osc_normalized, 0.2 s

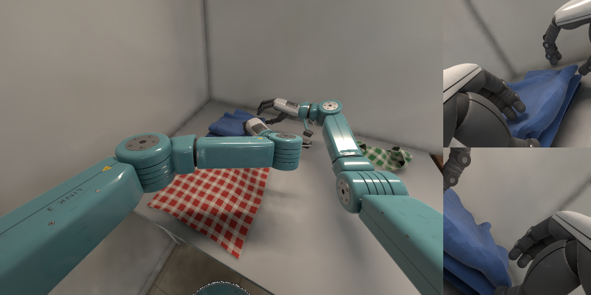R 733 -181 881, 38 52 -76, 36 67 64, 37, tips 15 21 124, 21 73 125, 4 73 125. L 602 -115 881, 47 -4 -88, -82 -40 -42, 37, tips 15 -21 124, 21 -73 125, 4 -72 125. Base. Head 0 46. Camera 201 0 1242, 70 0 -72, 0 -100 0

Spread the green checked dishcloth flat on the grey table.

[-0.018, -0.029, 0.053, 0.000, 0.000, 0.000, 0.24, 0.000, 0.000, 0.000, 0.000, 0.000, 0.000, 0.000, 0.000, 0.000, -0.010, -0.028, 0.057, 0.000, 0.000, 0.000, 0.23, 0.000, 0.000, 0.000, 0.000, 0.000, 0.000, 0.000, 0.000, 0.000, 0.000, 0.000, 0.000, 0.000, 0.000]
